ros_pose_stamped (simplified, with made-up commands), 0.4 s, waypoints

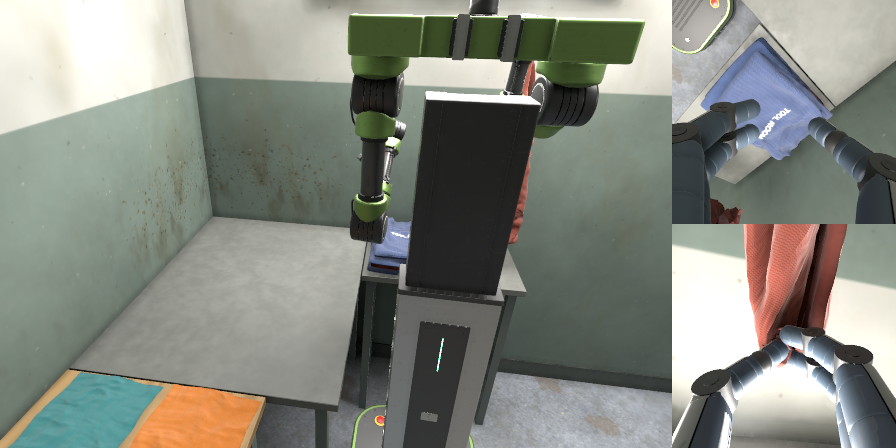R 592 -246 1651, 91 3 -42, -15 96 -24, 0, tips 0 -5 145, 12 5 147, -12 7 146. L 424 237 1212, 18 1 -98, 73 67 14, 40, tips 0 29 145, 12 -28 146, -12 -28 146. Base. Camera -1012 144 1760, 88 14 -46, 17 -99 2
right_pose: {position: {x: 0.5917, y: -0.2459, z: 1.6512}, orientation: {x: -0.127, y: 0.834, z: -0.061, w: 0.534}}
right_gripper: {position: 0.0000}
right_thumb: {thumb_x: 0.0000, thumb_y: -0.0047, thumb_z: 0.1446}
right_index: {index_x: 0.0115, index_y: 0.0054, index_z: 0.1471}
right_middle: {middle_x: -0.0115, middle_y: 0.0071, middle_z: 0.1461}
left_pose: {position: {x: 0.4240, y: 0.2373, z: 1.2121}, orientation: {x: 0.403, y: 0.911, z: 0.040, w: 0.078}}
left_gripper: {position: 0.0398}
left_thumb: {thumb_x: 0.0000, thumb_y: 0.0291, thumb_z: 0.1453}
left_index: {index_x: 0.0115, index_y: -0.0277, index_z: 0.1464}
left_middle: {middle_x: -0.0115, middle_y: -0.0279, middle_z: 0.1464}
base: {forward: 0.0000, left: 0.0000, turn_left: 0.000}

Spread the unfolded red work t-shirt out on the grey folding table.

right_pose: {position: {x: 0.5933, y: -0.2440, z: 1.6512}, orientation: {x: -0.127, y: 0.834, z: -0.061, w: 0.534}}
right_thumb: {thumb_x: 0.0000, thumb_y: 0.0240, thumb_z: 0.1246}
right_index: {index_x: 0.0115, index_y: -0.0196, index_z: 0.1319}
right_middle: {middle_x: -0.0115, middle_y: -0.0169, middle_z: 0.1329}
left_pose: {position: {x: 0.4255, y: 0.2387, z: 1.2114}, orientation: {x: 0.403, y: 0.911, z: 0.040, w: 0.078}}
left_gripper: {position: 0.0401}
left_thumb: {thumb_x: 0.0000, thumb_y: 0.0296, thumb_z: 0.1451}
left_index: {index_x: 0.0115, index_y: -0.0279, index_z: 0.1463}
left_middle: {middle_x: -0.0115, middle_y: -0.0282, middle_z: 0.1459}
base: {forward: -0.0235, left: -0.0173, turn_left: 0.051}
